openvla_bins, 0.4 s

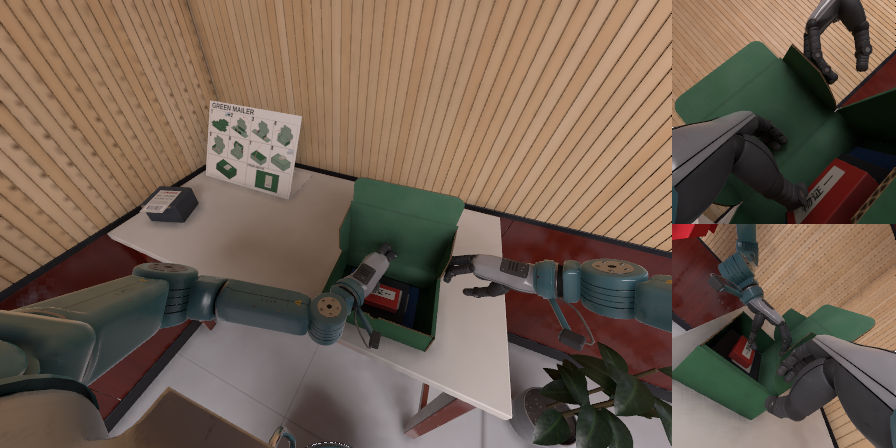R 266 130 528, -28 46 84, -78 -62 9, 33, tips 15 23 124, 21 71 125, 4 71 125. L 116 114 602, 38 18 91, -44 90 1, 64, tips 15 -9 123, 21 -88 125, 4 -88 126. Base. Head 22 44. Camera 1364, 0 -72 -69

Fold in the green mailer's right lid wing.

98 113 143 146 140 106 90 128 128 128 128 128 129 128 128 128 128 128 128 128 128 128 217 129 127 128 128 128 128 128 128 128 128 128 128 128 128
